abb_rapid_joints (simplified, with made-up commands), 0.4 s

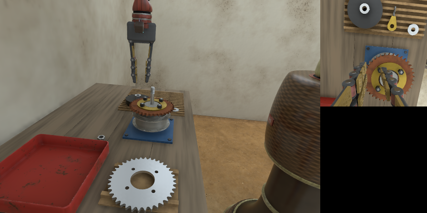R joints -11 33 23 72 0 51 83, 704 137 187, 0 0 -100, -95 -32 0, 29. Torso joints 290. Camera 465 744 356, 23 -89 -40, -96 -28 6
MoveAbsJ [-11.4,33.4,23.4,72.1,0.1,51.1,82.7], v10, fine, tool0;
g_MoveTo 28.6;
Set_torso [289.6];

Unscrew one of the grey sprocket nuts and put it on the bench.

MoveAbsJ [-17.5,30.8,23.9,74.4,0.3,50.8,121.5], v200, fine, tool0;
g_MoveTo 26.6;
